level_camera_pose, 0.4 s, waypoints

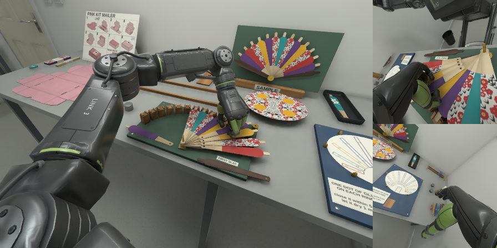R 556 90 34, 0 100 0, 58 0 82, 96, tips 15 -12 123, 21 106 124, 4 106 125, -13 107 122, -28 104 102. L 127 366 400, 2 100 -3, -37 3 93, 16, tips 17 -25 107, 18 -68 108, 6 -44 74, -10 -41 66, -21 -39 60. Base. Head 35 40. Camera 1253, 0 64 77, 100 0 0
R639523258500600500558500582096t500500500i500500500m500500500r500500500l500500500 L532591350502600497463503593016t500500500i500500500m500500500r500500500l500500500 B500500500 E500500

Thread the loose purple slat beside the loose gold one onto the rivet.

R639523259500600500558500582096 L532592350502600497463503593009t501496500i501508500m500500499 B501500500
